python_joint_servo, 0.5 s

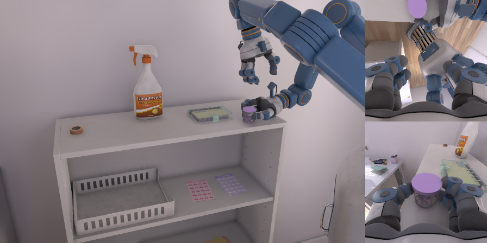R joints 2 35 -23 129 105 70 -81, 482 -119 1086, 61 77 -19, 78 -62 0, 40, tips 0 -31 116, 15 33 117, -15 31 117. L joints -9 51 48 60 -31 107 105, 442 -49 1248, -33 -6 -94, -58 -78 26, 59, tips 0 42 116, 15 -40 117, -15 -40 117. Torso joints 256. Camera 223 965 1482, 41 -83 -37, -90 -44 0
right.servo_j([0.030, 0.612, -0.399, 2.247, 1.835, 1.226, -1.408])
right.gripper.move(0.040)
right.move_thumb(0.000, -0.031, 0.116)
right.move_index(0.015, 0.033, 0.117)
right.move_middle(-0.015, 0.031, 0.117)
left.servo_j([-0.155, 0.893, 0.835, 1.047, -0.539, 1.863, 1.830])
left.gripper.move(0.059)
left.move_thumb(0.000, 0.042, 0.116)
left.move_index(0.015, -0.040, 0.117)
left.move_middle(-0.015, -0.040, 0.117)
torso.move(0.256)

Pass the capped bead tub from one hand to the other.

right.servo_j([-0.025, 0.428, -0.408, 2.327, 1.732, 1.116, -1.087])
right.gripper.move(0.025)
right.move_thumb(0.000, -0.024, 0.113)
right.move_index(0.015, 0.026, 0.116)
right.move_middle(-0.015, 0.025, 0.116)
left.servo_j([-0.156, 0.895, 0.835, 1.044, -0.539, 1.864, 1.829])
left.move_thumb(0.000, 0.042, 0.115)
